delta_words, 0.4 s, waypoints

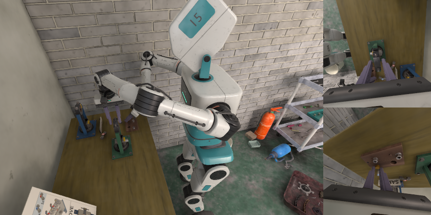R -257 762 870, -62 77 19, -29 0 -96, 17. L -260 581 652, -1 100 3, -97 0 -25, 36. Base. Camera 1648, -1 61 80, 100 2 0

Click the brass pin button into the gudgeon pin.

R right 0 tipaway 0 close 17 L right 8 up 43 near 5 tipnear 2 cw 10 tipleft 2 open 9 B500500500
